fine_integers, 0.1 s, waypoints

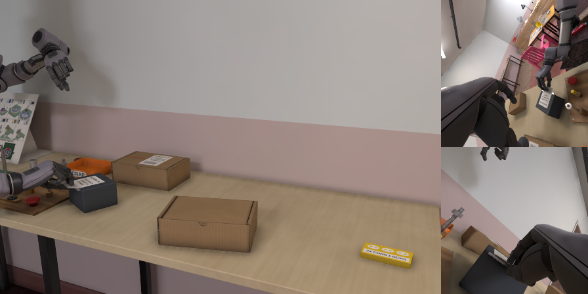R 359 -147 83, 67 39 -64, 55 32 77, 0, tips 15 39 124, 21 54 126, 5 55 125, -11 40 61, -27 38 56. L 332 127 335, 45 -18 -88, -5 97 -23, 41, tips 15 -8 118, 24 -84 120, 5 -44 74, -11 -40 66, -27 -38 59. Base. Camera 631 -1416 533, 15 95 -27, 99 -15 -1
35926,-14697,8342,12567,21778,10230,27,1468,3944,12422,2105,5442,12586,500,5501,12538,-1145,4046,6055,-2719,3796,5557,33206,12748,33514,-1473,26663,-2964,4069,1503,-819,11814,2405,-8422,11958,500,-4355,7388,-1131,-4017,6625,-2712,-3797,5914,0,0,0

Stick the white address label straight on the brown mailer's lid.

35827,-14747,8130,12599,21888,10131,0,1543,4604,12231,2015,4769,12350,500,5057,12375,-1145,4146,5756,-2719,3846,5355,33161,12745,33481,-1516,26744,-2898,4038,1493,-813,11818,2382,-8378,11956,500,-4362,7478,-1109,-4026,6624,-2683,-3729,6005,-49,18,2
